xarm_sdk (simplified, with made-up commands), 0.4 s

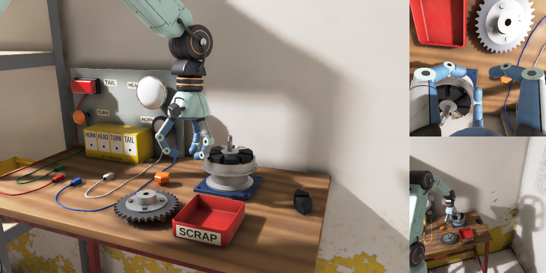R 424 -116 101, -10 -4 -99, 8 100 -5, 45, tips 0 -31 133, 26 15 132, -26 15 132. Camera -100 -648 365, 71 65 -28, 67 -74 -1
arm.set_servo_cartesian([424.2, -115.7, 101.4, -177.1, -5.7, 175.4])
arm.set_gripper_position(267)
arm.move_thumb(0.0, -30.7, 132.5)
arm.move_index(26.1, 15.0, 132.1)
arm.move_middle(-26.0, 15.1, 132.4)

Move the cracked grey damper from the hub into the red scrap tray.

arm.set_servo_cartesian([520.1, -126.1, 132.1, -174.2, -9.9, 171.2])
arm.set_gripper_position(274)
arm.move_thumb(0.0, -30.9, 132.9)
arm.move_index(26.3, 15.1, 132.0)
arm.move_middle(-26.1, 15.0, 132.4)
